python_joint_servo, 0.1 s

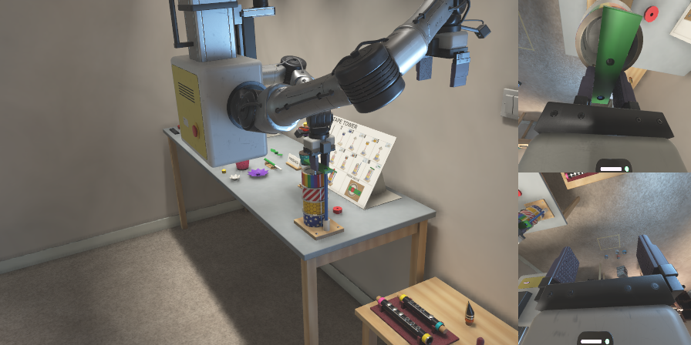R joints 162 72 -136 103 114 -109 27, 387 -473 607, 0 0 -100, 0 -100 0, 94. L joints 89 15 -109 121 79 -74 21, 341 -4 249, 0 0 -100, 100 4 0, 31. Torso joints 497. Base. Camera -429 -1286 834, 36 85 -37, 91 -41 -7
right.servo_j([2.832, 1.250, -2.375, 1.795, 1.988, -1.909, 0.464])
right.gripper.move(0.094)
left.servo_j([1.554, 0.257, -1.909, 2.118, 1.371, -1.289, 0.362])
left.gripper.move(0.031)
torso.move(0.497)
base.move(0.000, 0.000, 0.000)

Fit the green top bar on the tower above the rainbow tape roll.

left.servo_j([1.548, 0.256, -1.913, 2.115, 1.364, -1.286, 0.362])
left.gripper.move(0.025)
